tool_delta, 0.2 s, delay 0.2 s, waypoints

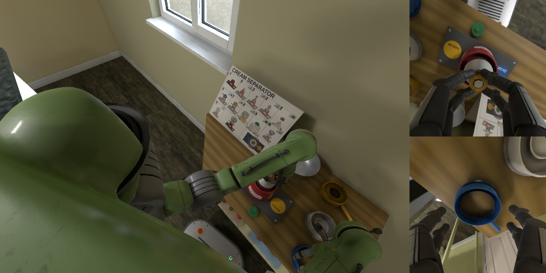R 406 761 -47, 1 97 -24, 100 0 6, 115, tips 18 -66 146, 18 65 147, -18 65 147, -18 -65 147. L 270 650 243, 0 100 0, -91 0 42, 7, tips 20 11 145, 18 -12 146, -18 -12 146, -18 16 147. Base. Camera 1586, 0 83 56, 100 0 0

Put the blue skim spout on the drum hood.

R500500500t500501500i500500500m500500500r500500500 L500501499500501607493t498483491i500529484m500528484r500471484 B500500500
